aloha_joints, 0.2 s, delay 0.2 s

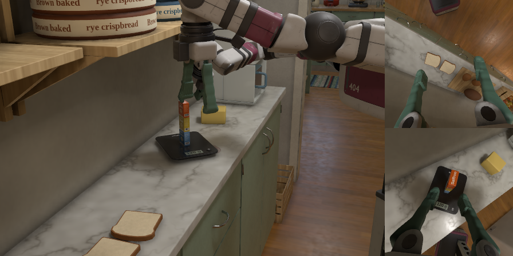R joints -10 79 124 43 -105 -65, 318 -566 1092, 3 -60 -80, -100 -3 -1, 42. L joints 102 -1 20 -158 115 -151, 524 -53 1242, 0 0 -100, 0 100 0, 100. Torso joints 861. Camera 894 753 1505, -38 -86 -34, -91 41 -2
[1.786, -0.016, 0.357, -2.753, 2.007, -2.641, 1.00, -0.173, 1.387, 2.166, 0.748, -1.826, -1.132, 0.42, 0.861]

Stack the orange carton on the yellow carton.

[1.791, -0.015, 0.344, -2.752, 1.999, -2.644, 1.00, -0.151, 1.308, 2.334, 0.816, -1.860, -1.034, 0.42, 0.861]
